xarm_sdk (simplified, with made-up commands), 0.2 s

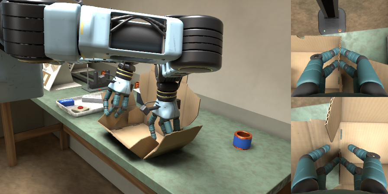R 467 -116 53, 1 0 -100, 0 100 0, 42, tips 18 -30 131, 19 28 131, -19 7 130, -19 -5 130. L 404 109 73, -33 1 -94, 2 100 0, 0, tips 18 6 130, 19 -6 130, -19 -7 130, -19 5 129. Base. Camera -54 -715 454, 56 76 -32, 81 -58 4
right.set_servo_cartesian([467.3, -116.4, 53.2, -179.8, 0.8, 179.7])
right.set_gripper_position(316)
right.move_thumb(18.4, -30.0, 130.6)
right.move_index(18.6, 27.7, 130.5)
right.move_middle(-18.6, 6.5, 129.8)
right.move_ring(-18.6, -5.5, 130.3)
left.set_servo_cartesian([404.1, 108.6, 72.6, 179.9, -19.6, 178.7])
left.set_gripper_position(0)
left.move_thumb(18.2, 6.5, 130.2)
left.move_index(18.6, -5.8, 129.9)
left.move_middle(-18.6, -7.0, 130.4)
left.move_ring(-18.6, 5.0, 129.4)
base.move(0.0, 0.0, 0.0)

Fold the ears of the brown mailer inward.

right.set_servo_cartesian([466.3, -116.3, 50.7, -179.8, 0.0, 179.9])
right.set_gripper_position(318)
right.move_thumb(18.4, -29.9, 130.6)
right.move_index(18.6, 28.1, 130.6)
right.move_middle(-18.6, -31.2, 99.0)
right.move_ring(-18.6, 33.1, 97.0)
left.set_servo_cartesian([404.5, 107.7, 70.2, 179.8, -19.8, 179.5])
left.set_gripper_position(99)
left.move_thumb(18.2, 20.6, 129.2)
left.move_index(18.6, -13.3, 129.4)
left.move_middle(-18.6, 32.3, 96.4)
left.move_ring(-18.6, -30.7, 99.6)
base.move(0.0, 0.1, 0.0)
